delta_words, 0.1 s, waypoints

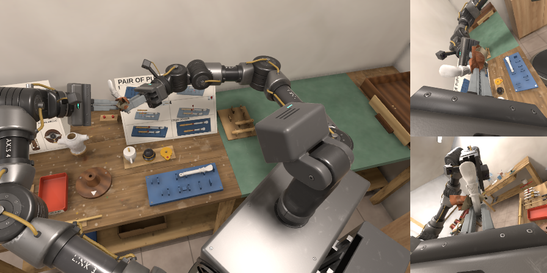R -209 622 570, -69 -5 -72, -63 53 56, 13. L -236 603 560, 77 45 45, -2 72 -70, 2. Base. Camera 1047, 4 80 60, 100 -5 0

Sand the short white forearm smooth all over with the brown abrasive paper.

R right 1 down 1 away 2 tipaway 0 close 13 L right 2 up 1 away 2 tipaway 0 close 2 B500500500
